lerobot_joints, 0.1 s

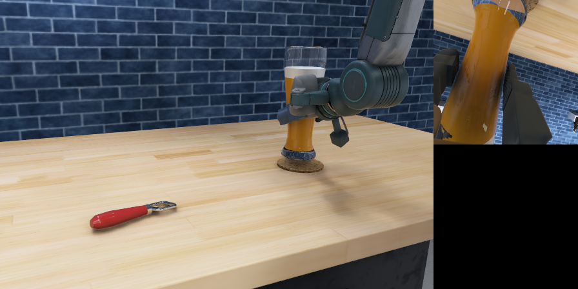R joints 0 57 109 0 -54 0, 760 4 110, 93 1 -37, -1 100 -1, 70. Torso joints 360. Camera 56 470 269, 88 -39 -26, -40 -92 1
{"j1.pos": -0.2, "j2.pos": 56.7, "j3.pos": 108.6, "j4.pos": -0.5, "j5.pos": -53.8, "j6.pos": -0.2, "grip.pos": 78, "t1.pos": 360.4}

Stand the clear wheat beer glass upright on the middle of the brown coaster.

{"j1.pos": -0.1, "j2.pos": 57.9, "j3.pos": 108.3, "j4.pos": 0.2, "j5.pos": -54.8, "j6.pos": -1.0, "grip.pos": 67, "t1.pos": 360.6}
